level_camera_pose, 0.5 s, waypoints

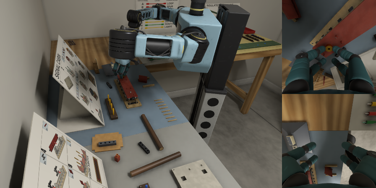R -27 488 1138, 0 100 0, 94 0 34, 57, tips 19 -37 119, 19 36 119, -19 36 119, -19 -36 119. L -92 520 921, -21 97 9, -42 -1 -91, 16, tips 19 16 131, 19 -16 131, -19 -15 131, -19 15 131. Base. Camera 588, 3 58 82, 100 -4 0
R493622534500600500594500534057t500500500i500500500m500500500r500500500 L477630480479597509458499409016t500500500i500500500m500500500r500500500 B500500500

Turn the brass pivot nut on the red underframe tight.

R493622535500600500594500534057i500501500 L480630483495597522403500475000t500492497i500510496m500510496r500488496
